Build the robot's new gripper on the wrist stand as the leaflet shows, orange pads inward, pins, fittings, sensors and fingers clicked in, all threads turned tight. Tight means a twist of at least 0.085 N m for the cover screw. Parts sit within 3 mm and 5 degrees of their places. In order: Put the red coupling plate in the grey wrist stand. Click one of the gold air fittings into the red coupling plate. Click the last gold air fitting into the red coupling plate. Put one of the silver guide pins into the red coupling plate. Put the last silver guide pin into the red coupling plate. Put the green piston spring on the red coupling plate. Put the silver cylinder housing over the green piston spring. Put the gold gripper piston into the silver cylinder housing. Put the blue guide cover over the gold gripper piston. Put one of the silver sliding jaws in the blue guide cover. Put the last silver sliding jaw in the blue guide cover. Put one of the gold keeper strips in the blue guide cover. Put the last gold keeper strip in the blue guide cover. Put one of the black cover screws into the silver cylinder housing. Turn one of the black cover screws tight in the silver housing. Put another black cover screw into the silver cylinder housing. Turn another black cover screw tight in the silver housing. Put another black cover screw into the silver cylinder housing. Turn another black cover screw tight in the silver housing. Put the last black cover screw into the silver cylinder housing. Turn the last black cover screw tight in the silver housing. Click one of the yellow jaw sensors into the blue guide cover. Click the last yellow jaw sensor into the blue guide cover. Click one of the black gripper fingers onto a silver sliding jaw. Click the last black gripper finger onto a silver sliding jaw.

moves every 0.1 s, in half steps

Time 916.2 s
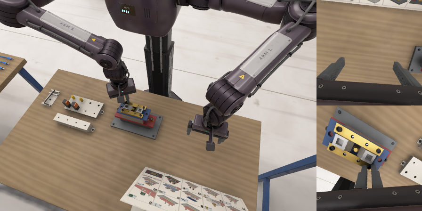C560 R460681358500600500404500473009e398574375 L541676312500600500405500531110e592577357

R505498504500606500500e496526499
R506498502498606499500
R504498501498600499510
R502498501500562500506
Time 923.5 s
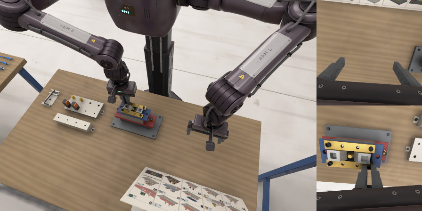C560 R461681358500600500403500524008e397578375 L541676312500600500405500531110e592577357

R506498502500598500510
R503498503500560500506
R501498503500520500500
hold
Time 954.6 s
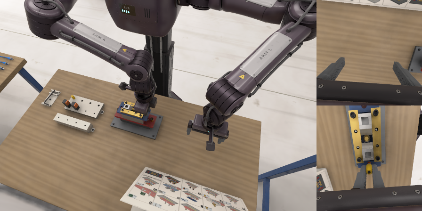C560 R485681343500600500531500595012e422580368 L541676312500600500405500531110e592577357

R499508504
R499504502
hold
hold
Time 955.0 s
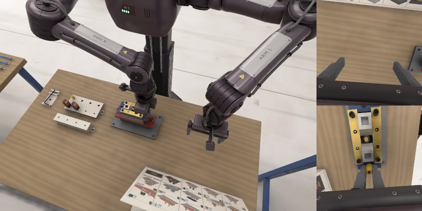C560 R484682343500600500532500595012e422581368 L541676312500600500405500531110e592577357

R499504502
R499508502
R499510502
R499510502
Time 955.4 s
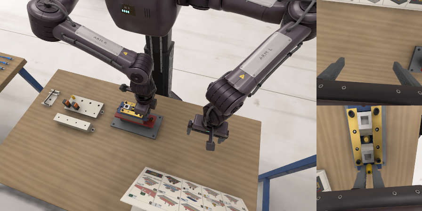C560 R484683343500600500531500595012e422582368 L541676312500600500405500531110e592577357

R499514502
R499518502
hold
hold
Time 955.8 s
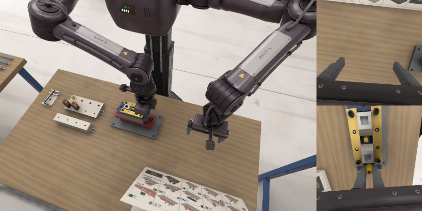C560 R484684343500600500532500595012e423582368 L541675312500600500405500531110e592577357

R499506502
R499496502
R499494502
hold
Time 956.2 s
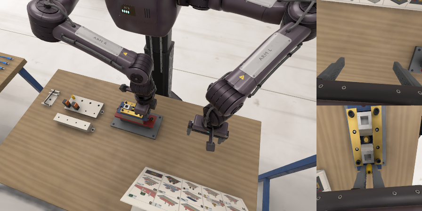C560 R484684343500600500531500595012e422582368 L541676312500600500405500531110e592577357

hold
hold
R499492502500500500514
hold
hold
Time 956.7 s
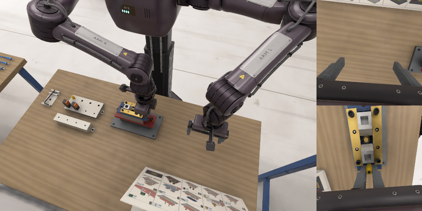C560 R484684343500600500531500595012e422582368 L541676312500600500405500531110e592577357

hold
R498498506
hold
hold
hold
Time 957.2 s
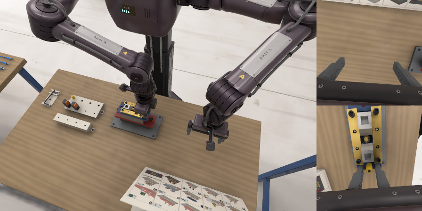C560 R484683343500600500531500595026e422582368 L541676312500600500405500531110e592577357

hold
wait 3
R498480506
R496464505e495474502
R487464506
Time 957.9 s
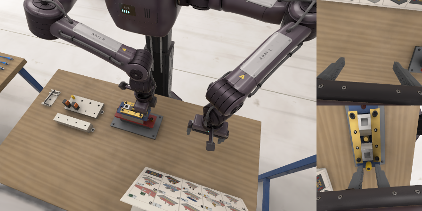C560 R484679343500600500531500595026e421579368 L541676312500600500405500531110e592577357

R476472512
R450482523
R424490530500500500503
R409496535
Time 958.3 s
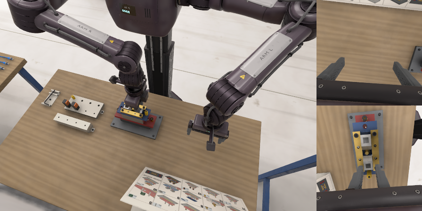C560 R474675347500600500531500595026e410575371 L541676312500600500405500531110e592577357

R405500540e421488531
R406502543e421488538
R407504541e420492544
R406508538e422494551
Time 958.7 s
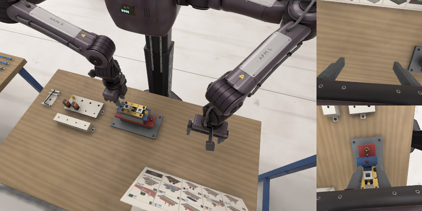C560 R453675355500600500531500595029e391573379 L541675312500600500405500531110e592577357

R406510538
R405510540
R405512540500500500503
R406514538e437502572
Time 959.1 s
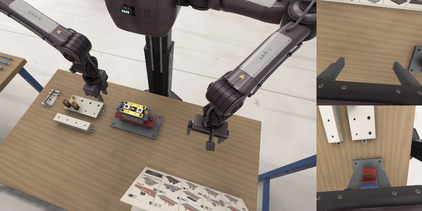C560 R431678363500600500531500595029e374573394 L541676312500600500405500531110e593578357

R407516539
R407518539e446524584
R409520540e449540592
R407524539e456538596
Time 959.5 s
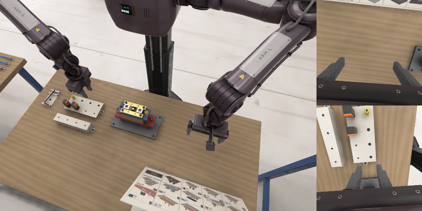C560 R411682371500600500531500595032e361578414 L541676312500600500405500531110e592577357

R408528537e470532587
R411532536e479532582
R415536535
R420544533
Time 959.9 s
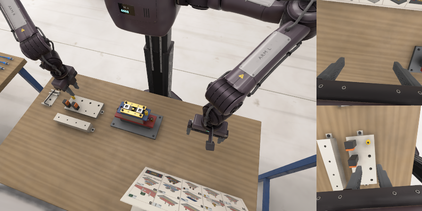C560 R391690379500600500531500595032e355584434 L541675312500600500405500531110e592577357

R433552528e498526542
R459548518
R479536509
R492518503
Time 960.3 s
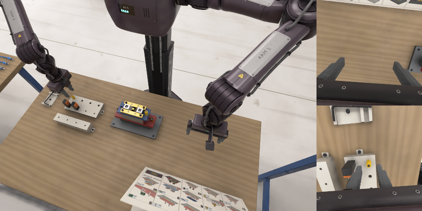C560 R380700383500600500531500595032e355589439 L541675312500600500405500531110e592577357

hold
hold
hold
hold
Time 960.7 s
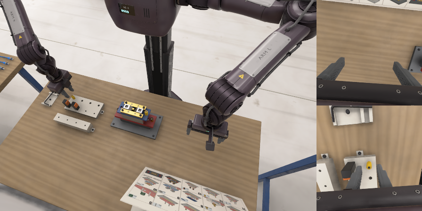C560 R380701383500600500532500595032e355589439 L541675312500600500405500531110e592577357

hold
R502500501
R504500500
hold
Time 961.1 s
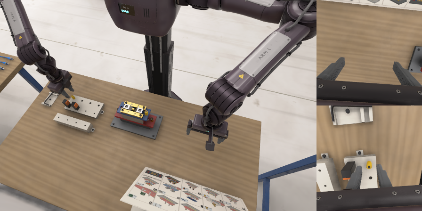C560 R380701383500600500532500595032e355589439 L541675312500600500405500531110e592577357

hold
R501498503
hold
R499504502
R502516501
R502526501
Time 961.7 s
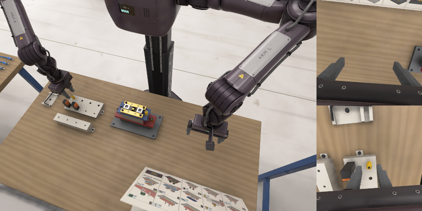C560 R381702383500600500531500595032e355590438 L541675312500600500405500531110e592577357

R499532502
R499530502
R502522501
R501512503
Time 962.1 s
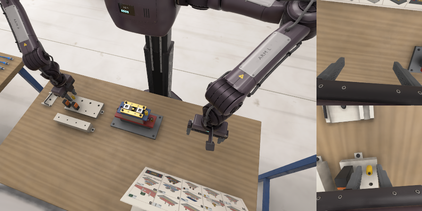C560 R381708383500600500532500595032e355592435 L541675312500600500405500531110e592577357

R499504502
hold
hold
R501498503500500500468
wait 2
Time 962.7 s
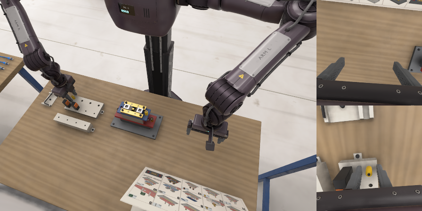C560 R381710383500600500532500595032e355592435 L541675312500600500405500531110e592577357

hold
hold
hold
hold
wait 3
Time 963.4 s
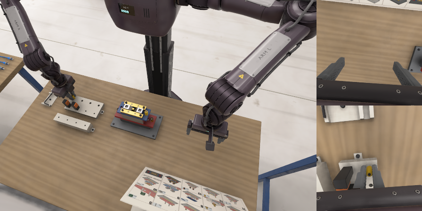C560 R381709383500600500532500595012e355592435 L541675312500600500405500531110e592577357

R501482503
R502462501
R504450500
R513444499
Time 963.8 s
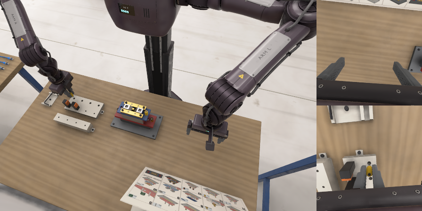C560 R381701382500600500532500595012e355590438 L541675312500600500405500531110e592577357

R536438486e498480488
R558436478e503478460
R574442471e505484444
R581452468
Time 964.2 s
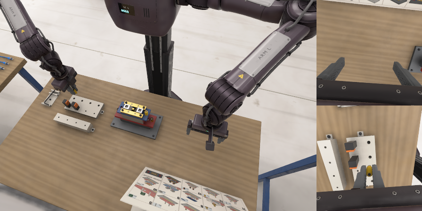C560 R395688377500600500532500595012e355586432 L541676312500600500405500531110e592577357

R586458467
R586462467
R589468466
R589470466e538488408
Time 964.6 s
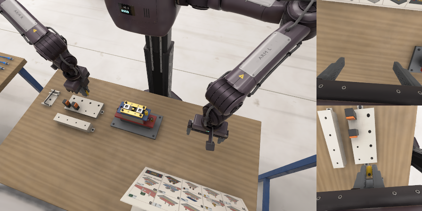C560 R414680369500600500532500595012e360584414 L541675312500600500405500531110e592577357

R590472467e547480407
R591476465e558472407
R589478464e564476413
R589480466e567474423
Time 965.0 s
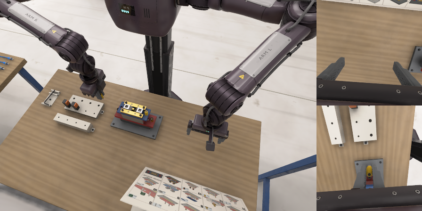C560 R435675361500600501532500595012e372579394 L541676312500600500405500531110e592577357

R589486466e576474427
R584492466e574486437
R566502474
R545510483
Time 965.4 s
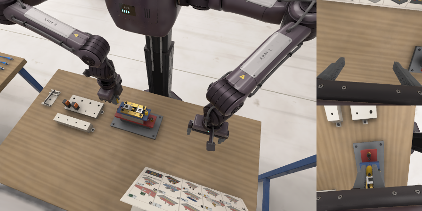C560 R452674354500600501531499595012e388576381 L541676312500600500405500531110e592577357

R522516494
R504520501
hold
R499504504
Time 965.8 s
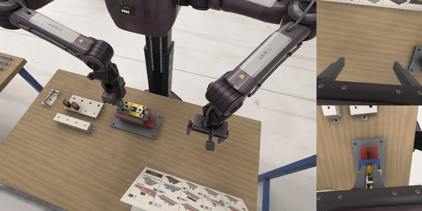C560 R453678353500600500532500595012e391579379 L541675312500600500405500531110e592577357

R499500502
hold
hold
hold
R497498503
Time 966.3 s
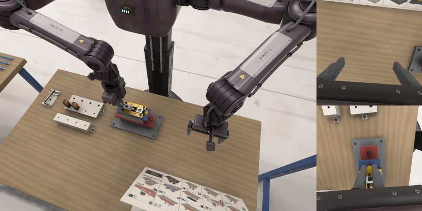C560 R454678353500600500531500595012e391579378 L541676312500600500405500531110e592577357

R496498505
hold
hold
hold
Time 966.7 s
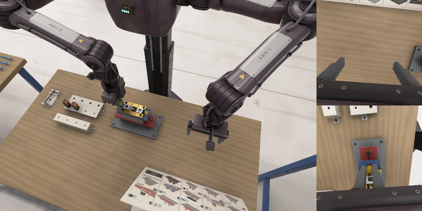C560 R453678353500600500531500595012e391579379 L541676312500600500405500531110e592577357

R499506502
R499512502
R499512504
R499510504
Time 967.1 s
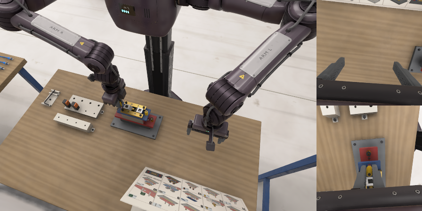C560 R453680353500600500532500595012e391580378 L541676312500600500405500531110e592577357

R500510504
R500508504
R499504502
hold
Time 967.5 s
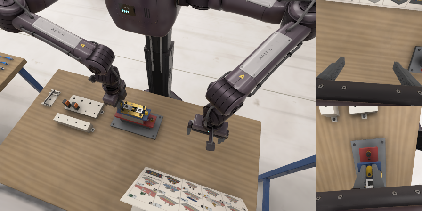C560 R453682353500600500532500595012e391581378 L541676312500600500405500531110e592577357

hold
hold
R499504504
R499510504
R499512504
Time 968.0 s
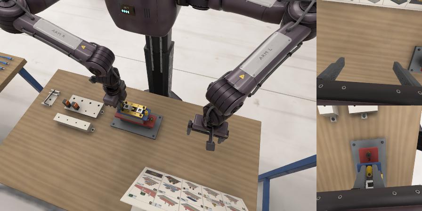C560 R453683353500600500531500595012e391582378 L541676312500600500405500531110e592577357

R499510504
R499514504
R499518504
hold
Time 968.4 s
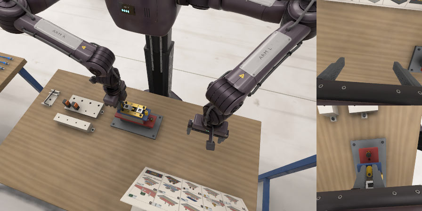C560 R454684353500600500531500595012e391582378 L541675312500600500405500531110e592577357

hold
R499504504
R499494504
R499492504
hold
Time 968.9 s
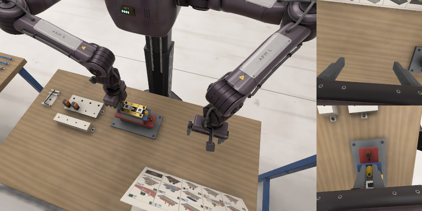C560 R454684353500600500531500595012e391582378 L541676312500600500405500531110e592577357

hold
hold
R499492504500500500514
hold
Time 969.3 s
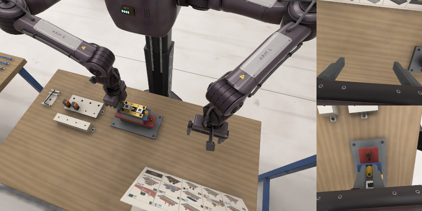C560 R454684353500600500532500595012e391582378 L541676312500600500405500531110e593577357

hold
hold
hold
hold
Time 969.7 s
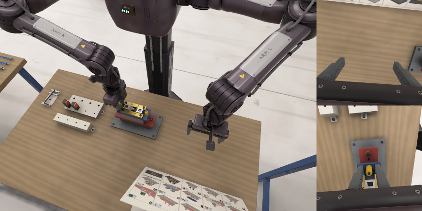C560 R453682354500600500532500595026e391582378 L541675312500600500405500531110e593577357

hold
hold
hold
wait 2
R499480504
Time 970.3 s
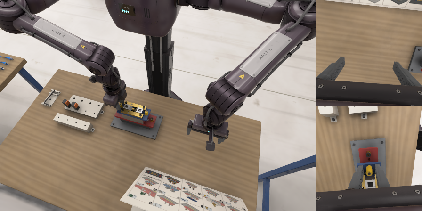C560 R453683354500600500532500595026e391582378 L541676312500600500405500531110e592577357

R497464503e501474503
R488464504
R473470509500500500504
R447482516
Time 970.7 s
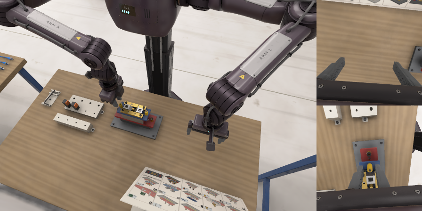C560 R451675354500600500531500595026e388577380 L541676312500600500405500531110e593578357

R422492519500500500508
R408502522
R403508522500500500511
R402512524e445498564
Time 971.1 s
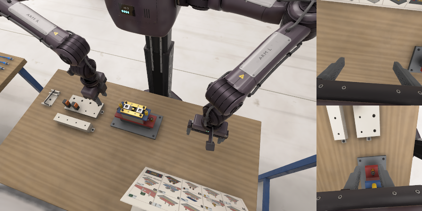C560 R432676358500600500531500595038e374576393 L541675312500600500405500531110e592578357

R405516523e451498565
R407520524e457506565
R405524523e462508565
R406528521
